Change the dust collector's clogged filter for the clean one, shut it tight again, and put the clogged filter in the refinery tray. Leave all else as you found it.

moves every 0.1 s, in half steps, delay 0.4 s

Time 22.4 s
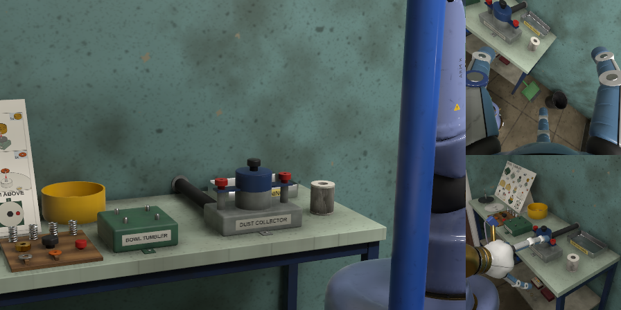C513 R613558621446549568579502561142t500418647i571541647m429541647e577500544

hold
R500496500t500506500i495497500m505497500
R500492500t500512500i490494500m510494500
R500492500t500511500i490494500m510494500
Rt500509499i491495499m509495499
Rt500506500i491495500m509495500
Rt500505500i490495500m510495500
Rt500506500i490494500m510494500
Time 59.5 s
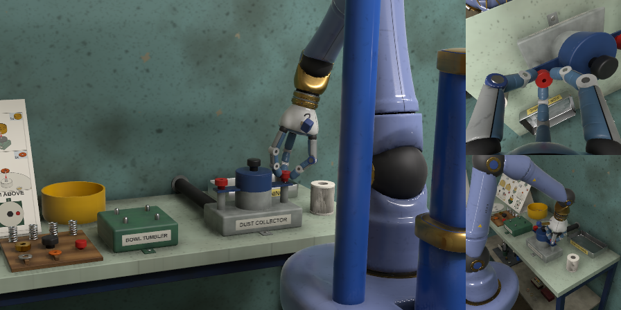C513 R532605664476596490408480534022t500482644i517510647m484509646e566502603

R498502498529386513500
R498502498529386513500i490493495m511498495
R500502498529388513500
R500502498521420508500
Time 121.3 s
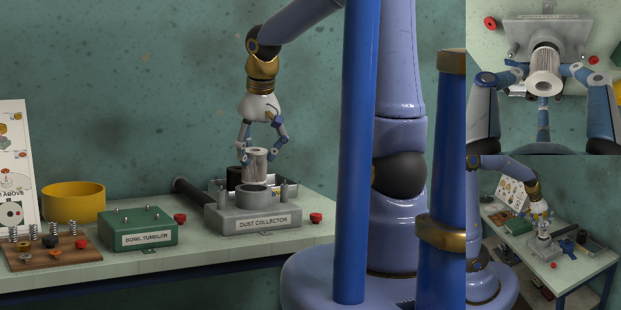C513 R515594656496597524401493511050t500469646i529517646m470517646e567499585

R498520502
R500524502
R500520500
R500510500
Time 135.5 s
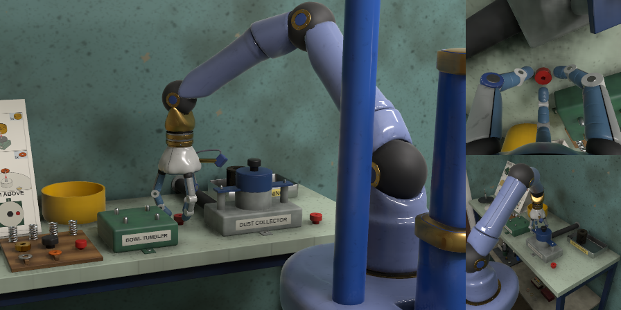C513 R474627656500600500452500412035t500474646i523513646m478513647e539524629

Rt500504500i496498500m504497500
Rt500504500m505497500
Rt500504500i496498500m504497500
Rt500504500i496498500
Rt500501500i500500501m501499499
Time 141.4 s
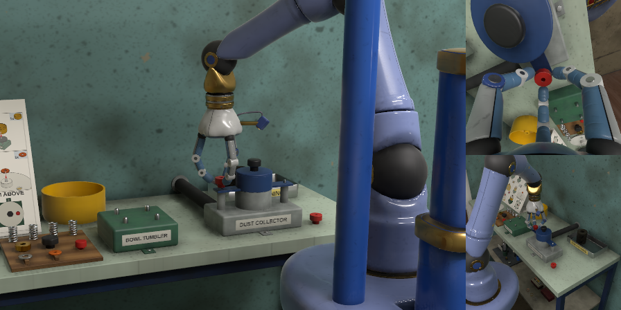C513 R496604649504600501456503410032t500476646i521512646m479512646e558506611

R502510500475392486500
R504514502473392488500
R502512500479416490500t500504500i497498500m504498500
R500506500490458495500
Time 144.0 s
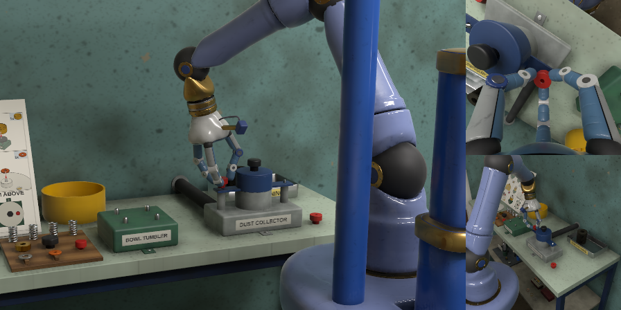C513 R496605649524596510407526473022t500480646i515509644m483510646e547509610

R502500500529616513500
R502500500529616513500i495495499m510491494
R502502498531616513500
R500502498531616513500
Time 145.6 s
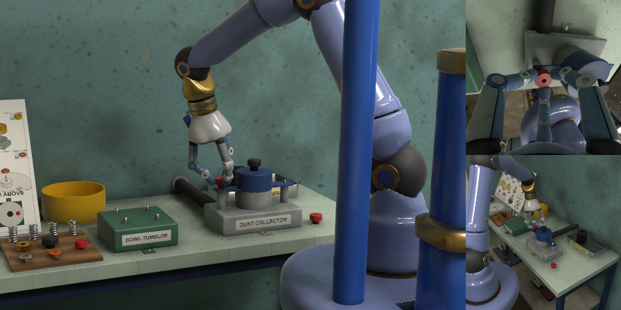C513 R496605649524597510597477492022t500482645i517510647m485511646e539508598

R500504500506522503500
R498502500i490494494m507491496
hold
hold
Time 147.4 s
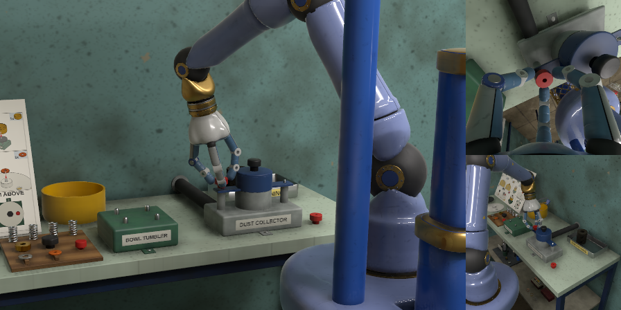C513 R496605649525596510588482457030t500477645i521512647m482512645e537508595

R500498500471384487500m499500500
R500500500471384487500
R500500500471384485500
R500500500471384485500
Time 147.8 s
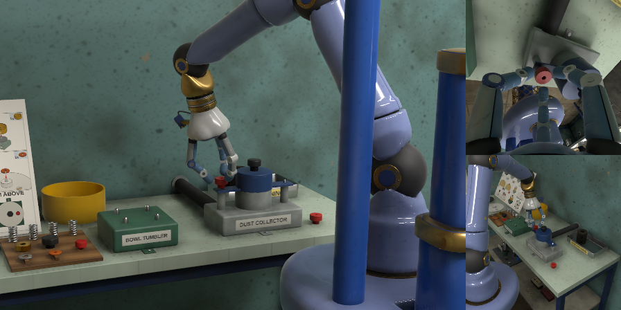C513 R496603649525596510590473533033t500476647i522513647m479512646e539507597

R500500502471384487500
R502500502471384487500
R502500500471384487500
R500500500471384485500
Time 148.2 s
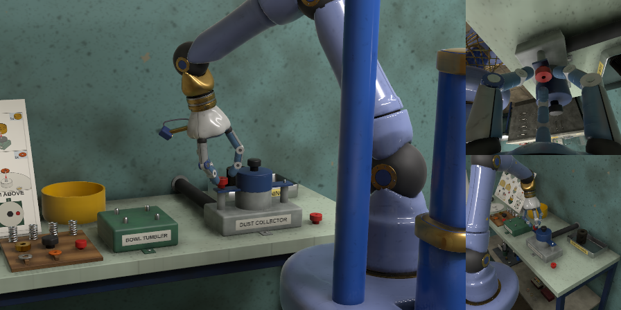C513 R496603648525596511530482594034t500475646i522513647m479512646e541507599

R500500500471384485500
R500500500471384487500
R500500498471384487500
R500500500471384485500
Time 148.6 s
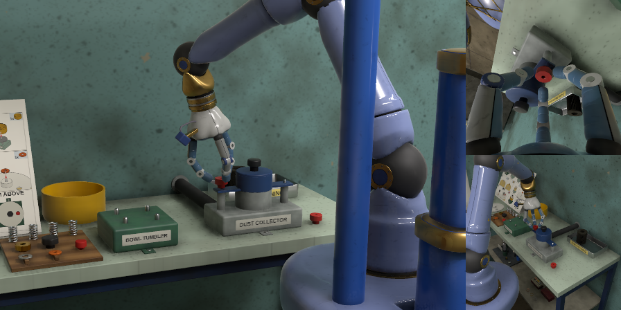C513 R496603649524596511446504584034t500475646i522513647m479512646e543507602

R500500500471384485500
R500500500471384485500
R502498500471384485500
R500500500471384487500
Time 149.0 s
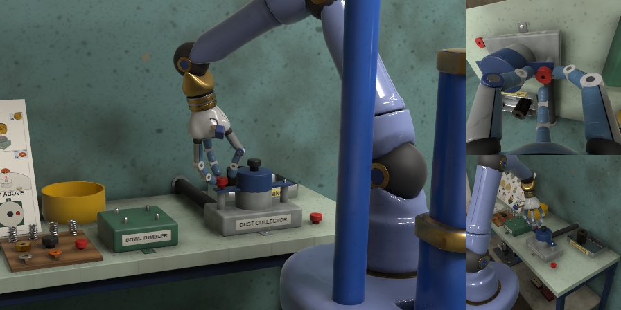C513 R496603649524596511403523511034t500475646i522513647m479512646e545507605

R500500500471384487500
R502500500471384485500
R502500500471386485500
R500504500471384487500
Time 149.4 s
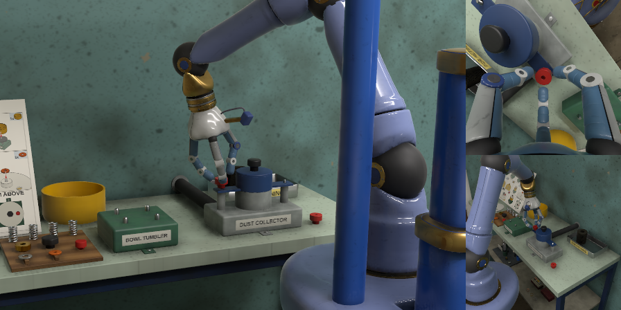C513 R496603649525596511433525430034t500475646i522513647m479512646e547508608

R500508502471384487500
R502512502471384487500
R504514502473396488500t500503500i497498500m502499500
R502508500485436493500t500504500i495498500m504498500
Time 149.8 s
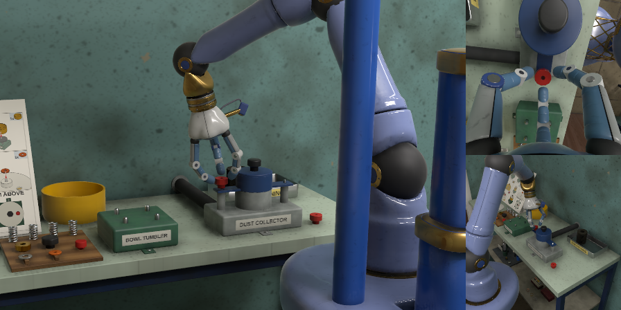C513 R496603649525596510512507401034t500475646i522513647m479512646e548509611

Rt500504500i496498500
Rt500504500i496498500m504498500
Rt500501500i497498499m502499499
R500500500t500504498i493496497m506497497
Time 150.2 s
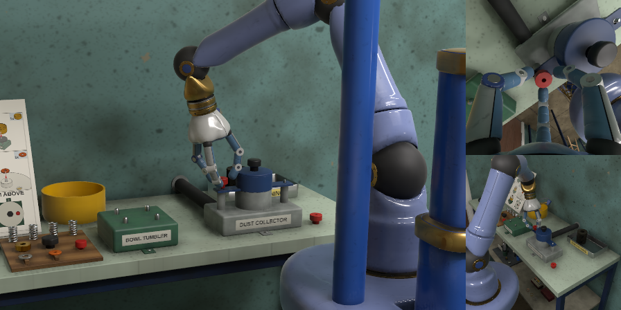C513 R496605649525596510581485443033t500476646i521512647m479512646e550510616

R500500500502512500500t500505497i493496496m507496496
R500500500514552505500t500506498i492495496m508495497
R500500500523594512500m507495497
R500498500529612515500
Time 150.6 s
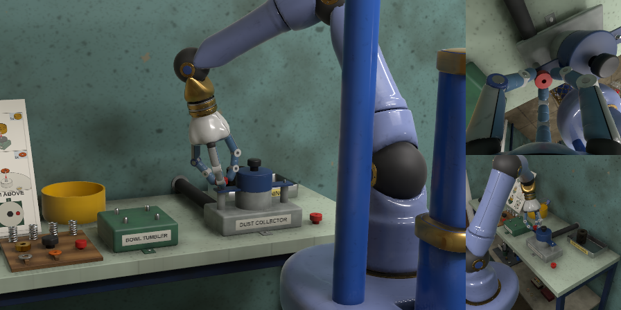C513 R496606649524596511586483452025t500479647i517510647m482510646e551510616

R500498500529616513500t500507497i490496496m507494497
R500500500529616513500t500508496i489496495m508493496
R500500502529616513500i488496495
R500498502531616513500i489496495
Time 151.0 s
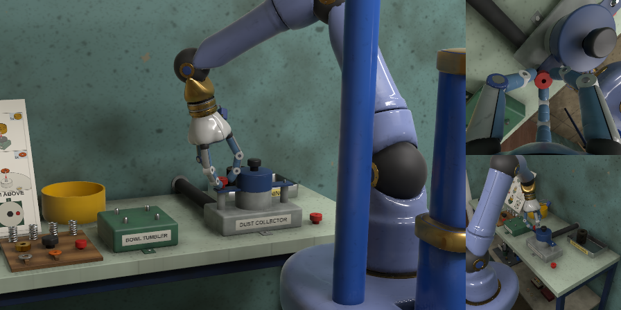C513 R496606649524596510555495417023t500480646i517509646m484510646e549510615

R500500502531618513500m508492496
R502500500529616513500i490496496
R502500500529616513500
R502500502529616513500
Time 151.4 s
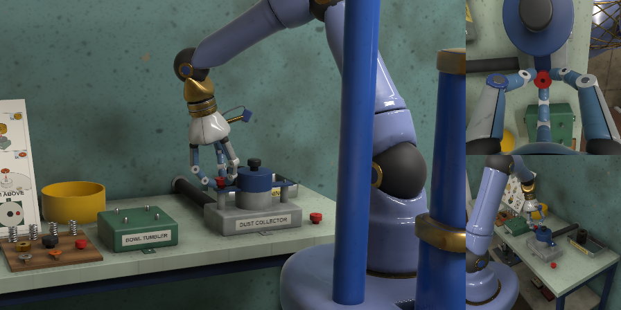C513 R496606649525596510473517405022t500480646i516509646m484510645e547509611

R502500502529616513500
R502500502531616513500t500509496i493496497m509492495
R502500500531618513500
R502500500529618513500
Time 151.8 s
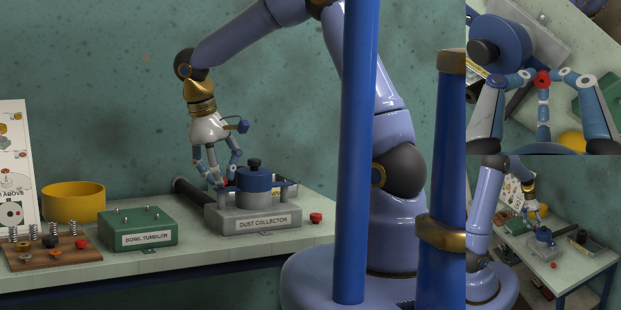C513 R496606649525596510410527465022t500480646i515509645m483510646e545508607

R502500500529616513500
R502500500529616513500
R502502500529616513500i493494498m509491495
R502502500529616513500
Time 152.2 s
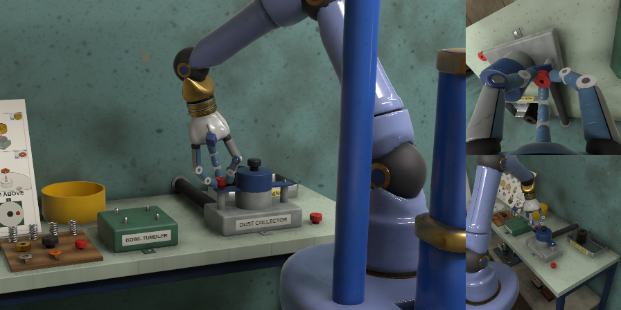C513 R496606649524596510416516551022t500480646i515510645m483510646e543508604

R502502498529616513500
R502502498529616511500
R500502500529616511500m509489494
R500504500529616513500
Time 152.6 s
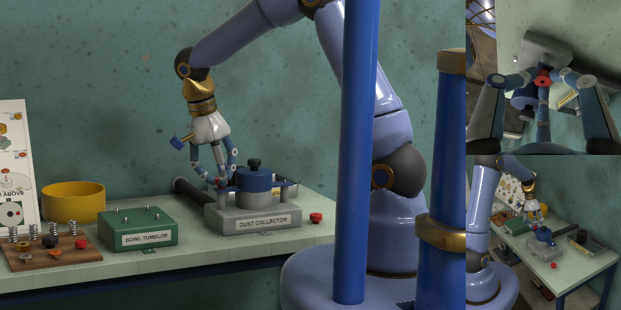C513 R496606649524597510484494599022t500481645i515510646m483510647e541508602

R500504498531616513500
R500502498529616513500t500506498i490493495m509489494
R500504500529616513500
R500504500529616511500
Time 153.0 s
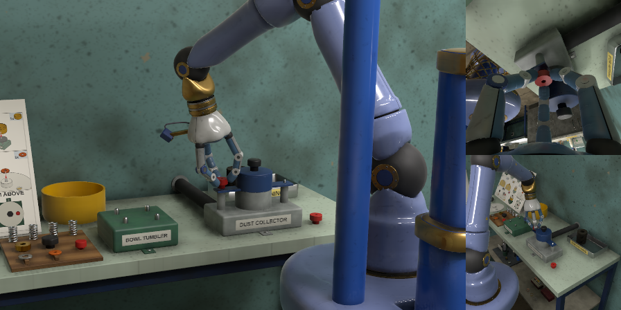C513 R496605649524596510565476573022t500482645i516510647m483511647e539508599

R500504498527606510500
R500504500516564505500
R500502500506522501500
R500504500i488494494m506490496
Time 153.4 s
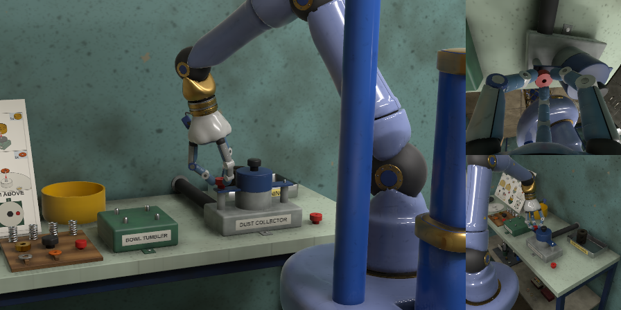C513 R496605649524597510597477492022t500482645i517510647m484511646e538508596

hold
Rt500505499i492495496m505494498
Rt500501500i498498499m501498500
Rt500499500i501500500m500501500
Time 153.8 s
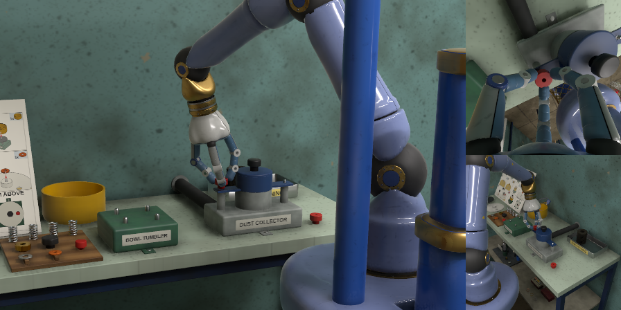C513 R496605649524596510587483453022t500481645i517510647m485510645e536508594

Ri501501500m499501500
Rt500498500i502501500m498501500
Rt500498500i502501500
Rt500497500i502501500m498501500
Rt500498500i503502499
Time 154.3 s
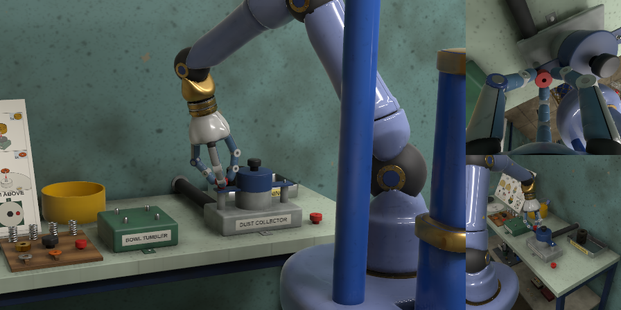C513 R496606649525596510587483453025t500480646i518511648m484511646e536508594

Ri502501499m497500500
Rt500499500
R500498500498488500500
R500494500486448495500
R500488500477406490500m499500501
R498486500473388488500t500499501
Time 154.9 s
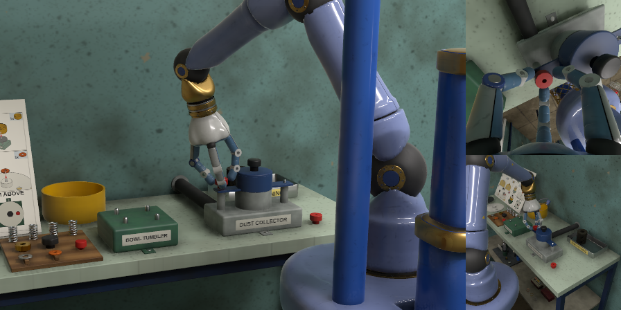C513 R496606649525596510587483453031t500477646i521512647m481512646e536508594

R498488500471384487500
R500494500471384485500
R502498500471384485500
R500498500471384487500
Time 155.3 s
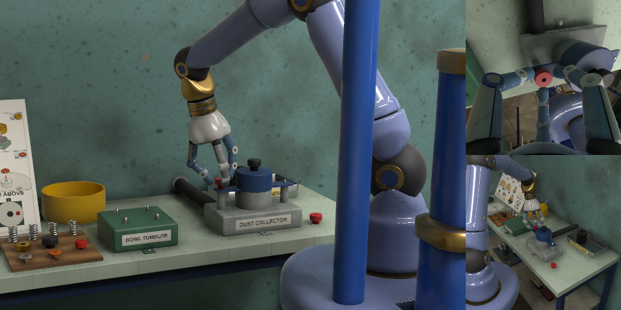C513 R496605649525596510597477489033t500476646i522513647m479512646e537508595

R500500500471384487500
R500500500471384487500
R500500500471384487500
R502500502471384485500
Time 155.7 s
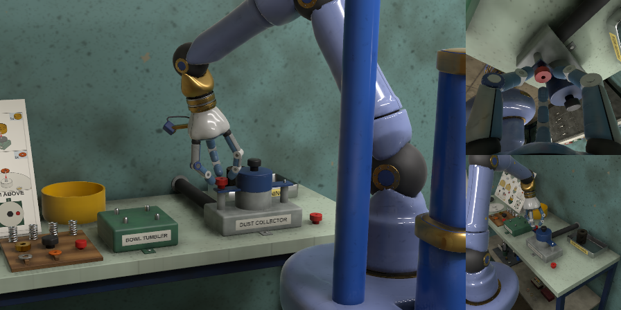C513 R496603649525596511566475570034t500475647i522513647m479512647e540507598

R502500500471384485500
R500500500471384485500
R500500500471384487500
R500500500469384487500
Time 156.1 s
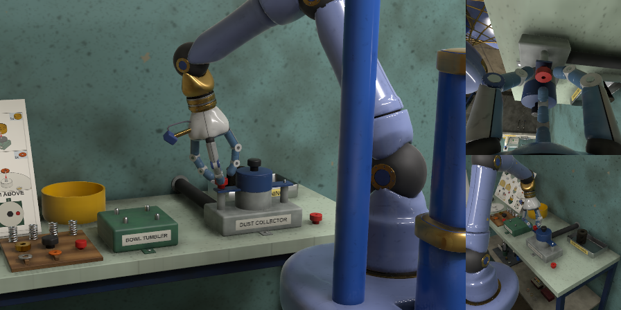C513 R496603649524596511487492599034t500475647i522513647m479512647e542507600

R500500500471384485500
R500500500471384485500
R500500500471384485500
R500498500471384487500
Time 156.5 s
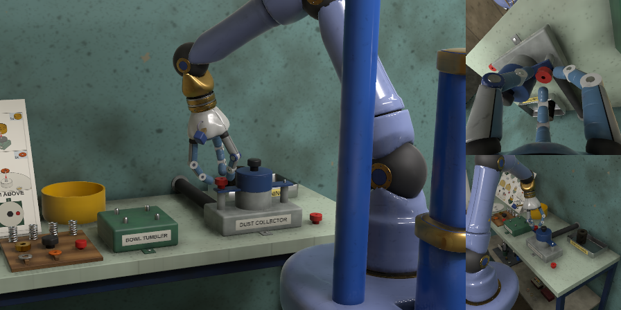C513 R496603649524596511417515553034t500475647i522513647m479512647e544507603

R500498500471384487500
R500500500471384487500
R500500500471384485500
R502500500471384485500
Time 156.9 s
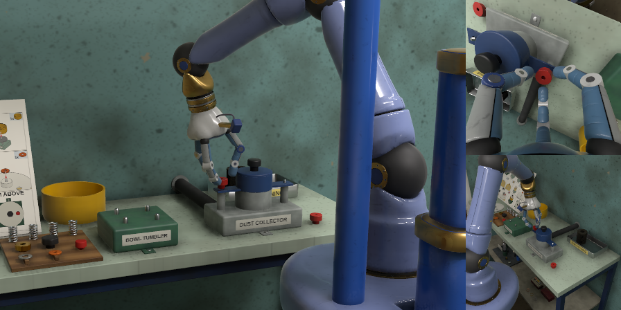C513 R496603649525596510409527468034t500475647i522513647m479512647e545508606

R502502500471384487500
R500504500471384487500
R500508500471384487500
R502512502471384487500
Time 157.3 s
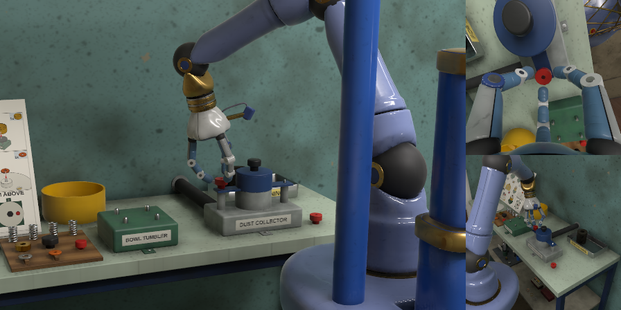C513 R496603649525596510470518406034t500475647i522513647m479512647e547508609

R504514500473396488500t500504500i497498500m503498500
R502508500485438493500t500505500i495497500m505498500
R500502500496478498500t500505500m505498500
R500500500t500501499i498499499m502499499
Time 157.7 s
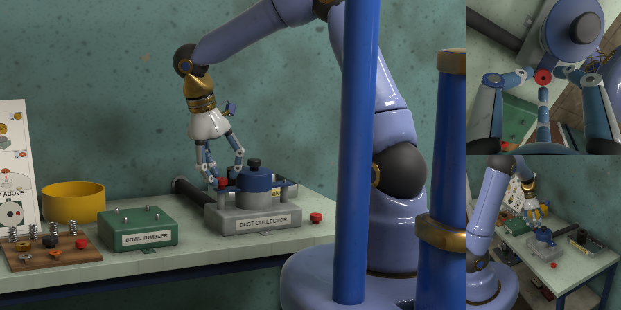C513 R496604649525596510553496415034t500475647i522513647m479512647e549509613

Rt500504498i495497497m505497497
Rt500508496i491495495m509495495
R500498500502512502500t500508497
R500498500513552507500m509495496
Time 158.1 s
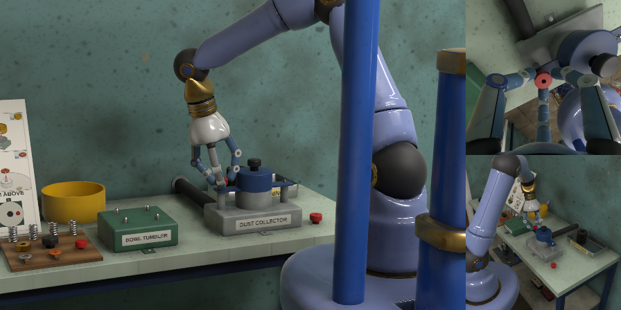C513 R496606649525596511586483452026t500479647i518511647m482510647e550510616

R500498500523594510500m508494496
R500498500529614513500i491495496m509493496
R500498500529616513500t500508497
R500498500529616513500m508492496
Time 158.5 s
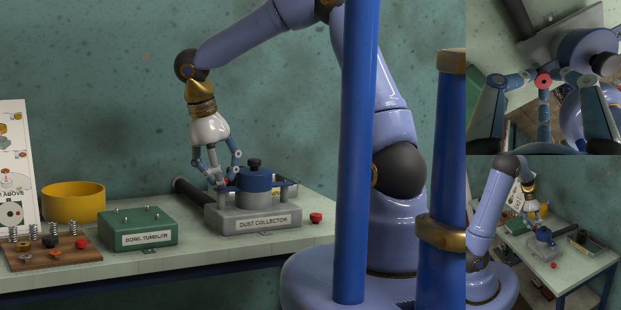C513 R496606649524596510582485445023t500481646i517510646m483510646e550510616

R500498502529616513500
R500498500531616513500
R500500500531616513500
R502500500529616513500
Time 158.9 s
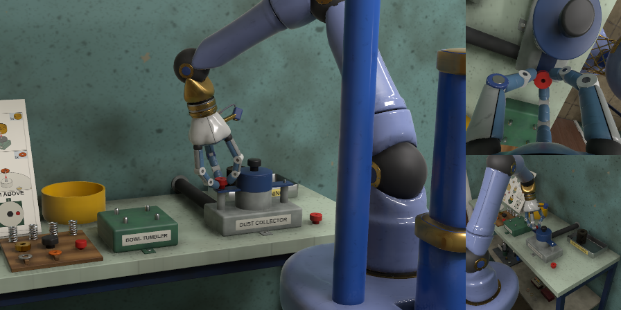C513 R496606649525596510515506401022t500480646i517509645m484510645e548509612

R502498500529616513500
R502500500529616513500t500509496i492497498m507491496
R502500502531616513500
R502500500531618513500
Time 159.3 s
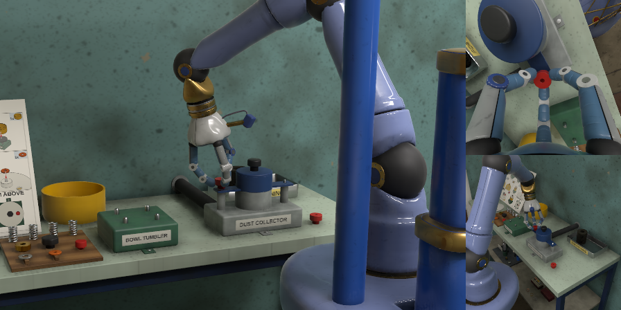C513 R496606649525596510435524428022t500480647i516508645m484510646e546508608

R502500500529616513500
R502500500529616513500
R502500500529616513500i495495498m509491495
R502500500529616513500
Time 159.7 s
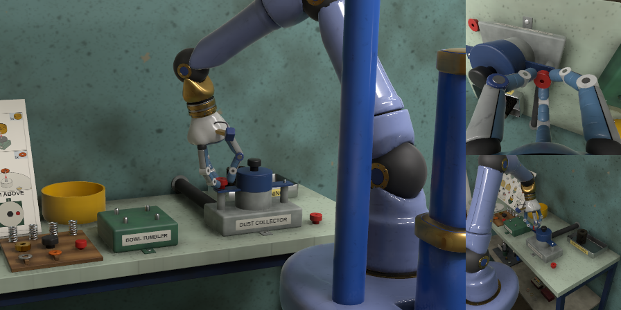C513 R496606649525596510403524509022t500480647i515510645m483510646e544508605

R502500500529616513500
R502502498531616513500
R500502498531616513500
R500502500529616513500i493495496m509490493
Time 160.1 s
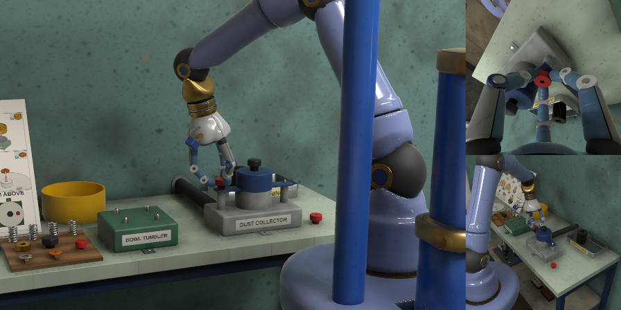C513 R496606649524596510444506583022t500481646i515510645m483510647e542508603

R500502500529616513500
R500502500529616513500
R500502500529616513500
R500502500529616513500
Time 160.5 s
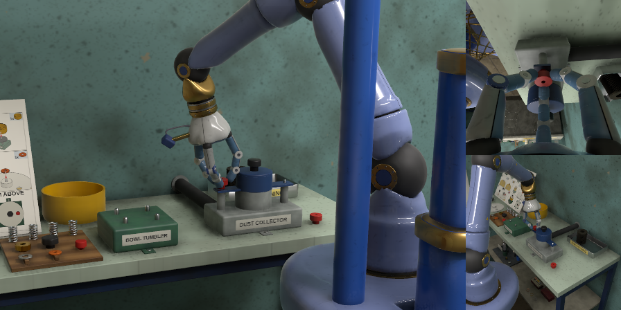C513 R496606649524596510527483595022t500482645i516510646m483511647e540508600

R500502500529618511500
R502502500529618511500e482504478
R500502498527606510500t500506498i490494496m507490496
R500502498518562506500
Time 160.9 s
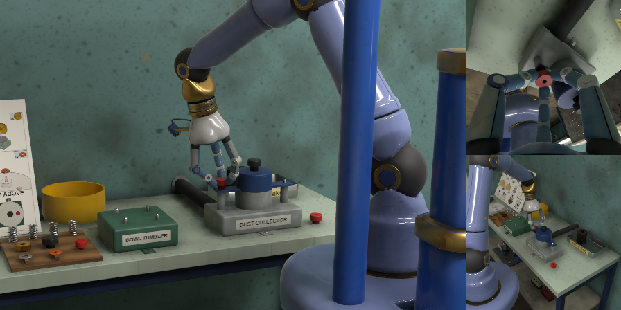C513 R496606649524597510590474536022t500483645i517511646m484511646e538508597

R500502500506522501500
hold
hold
Rt500505498i493496497m504494498
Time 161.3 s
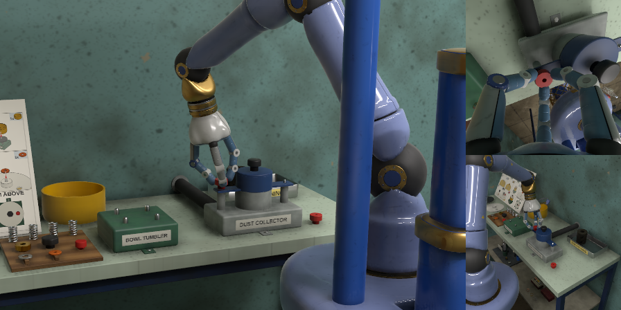C513 R496606649524597510589482457022t500481646i517511647m485510645e535508593

Rt500502499i498499499m501498499
Rt500499500i501500500m499500500
Rt500499500i501501500m499501500
Rt500498500i501501500m498501500
Rt500497500i502501500m498501500
Rm498501500
Ri502501499m499500500
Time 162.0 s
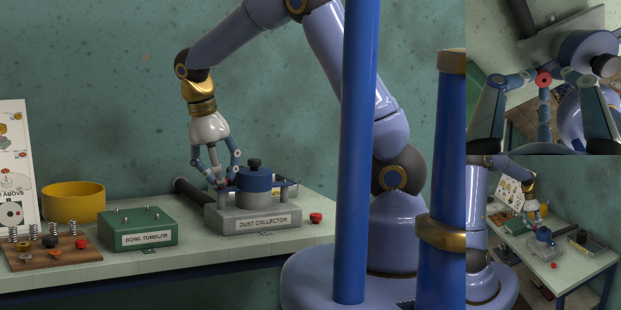C513 R496606649525596510587483453024t500481646i518511647m484511645e535509593

R500498500498488500500t500498500m498500500
R500494500486446495500m497500501
R500490500477406490500i501500500
R498488500473388488500
R498488500471384487500
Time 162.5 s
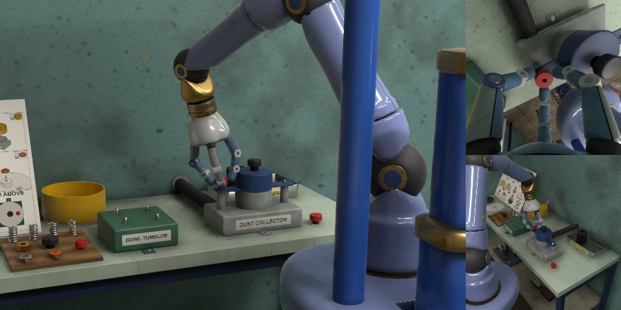C513 R496606649525596510587483453030t500477646i521513647m482512645e535509593

R500492500471384487500
R502498500471384487500
R500500498471384485500
R500500500471384485500
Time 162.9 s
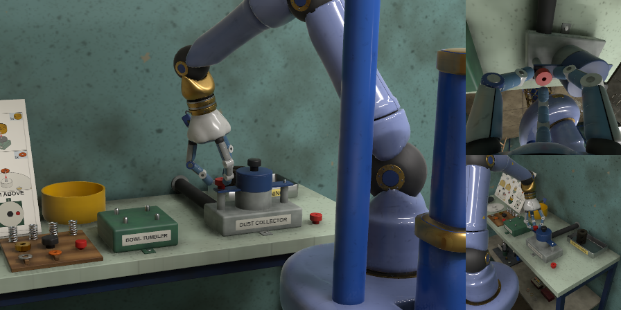C513 R496604649525596511596474511033t500476646i522513646m479512646e537508595

R500500500471384487500
R500500500471384487500
R500500500471384487500
R500500500471384487500
